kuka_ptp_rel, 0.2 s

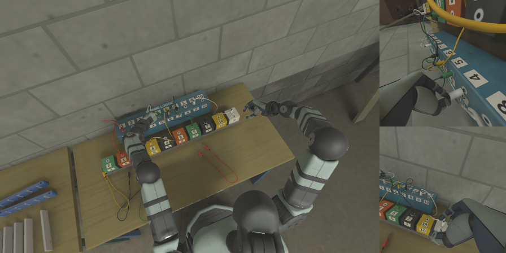R joints 159 17 -34 109 -45 -16 6, 503 -307 1075, 7 57 -82, 99 -14 0, 15, tips 13 20 104, 12 59 106, 6 36 62, -8 34 55. L joints 108 -5 -24 50 -43 9 -65, 756 143 957, 77 14 -62, -19 98 -1, 0, tips 10 -34 103, 14 -43 105, 5 -38 53, -9 -36 47. Torso joints 704. Base. Camera 119 78 1915, 45 -11 -89, -36 -93 -6

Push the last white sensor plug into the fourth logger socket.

R: PTP_REL {A1 0.14, A2 -0.02, A3 -0.08, A4 0.11, A5 -0.03, A6 -0.03, A7 -0.04}
R: GRIP(15.1)
L: PTP_REL {A1 -0.70, A2 -0.09, A3 -0.02, A4 0.55, A5 0.17, A6 1.04, A7 -0.62}
